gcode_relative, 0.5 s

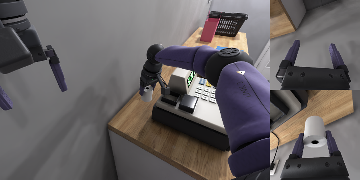R 445 -349 170, 19 0 -98, 2 100 0, 47. L 328 -14 391, 0 0 -100, 0 100 0, 68. Camera 99 -51 526, 65 -44 -62, -56 -83 0

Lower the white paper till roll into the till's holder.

T1 G91 G1 X-49.5 Y-69.4 Z37.2 A0.0 B-0.2 C-2.1 S41.6
T2 G91 G1 X-0.1 Y-0.1 Z0.0
